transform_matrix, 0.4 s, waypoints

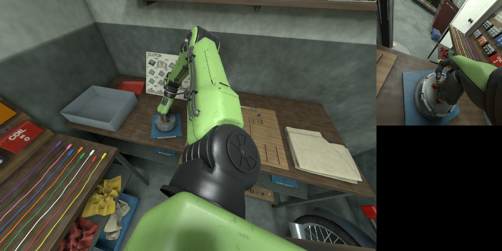R 393 -473 94, 1 -4 -100, 20 98 -4, 0, tips 9 37 105, 27 57 108, 7 44 70, -10 41 62. Base. Head -66 52. Camera 81 -69 663, 25 -56 -79, -91 -41 0
matrix: -0.980 0.196 0.012 0.393 0.196 0.980 -0.041 -0.473 -0.020 -0.037 -0.999 0.094; gripper: 0.000; thumb: 0.009 0.037 0.105; index: 0.027 0.057 0.108; middle: 0.007 0.044 0.070; ring: -0.010 0.041 0.062
base: 0.000 0.000 0.000
head: -1.153 0.909

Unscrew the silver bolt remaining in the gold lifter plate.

matrix: -0.981 0.196 0.012 0.393 0.195 0.980 -0.040 -0.473 -0.020 -0.036 -0.999 0.094; gripper: 0.004; thumb: 0.019 0.034 0.105; index: 0.019 0.061 0.108; middle: 0.006 0.044 0.070
